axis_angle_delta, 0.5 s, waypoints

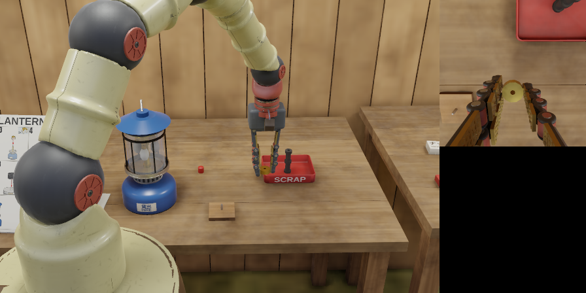R 614 -335 103, 2 0 -100, 9 -100 1, 28. Base. Camera -600 -268 825, 88 4 -48, 4 -100 -1

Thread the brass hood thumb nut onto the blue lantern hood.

position: -0.2 3.8 11.4; rotation: 0.01 0.05 1.00 15.9; gripper: 1.9
base: 0.0 0.0 0.0
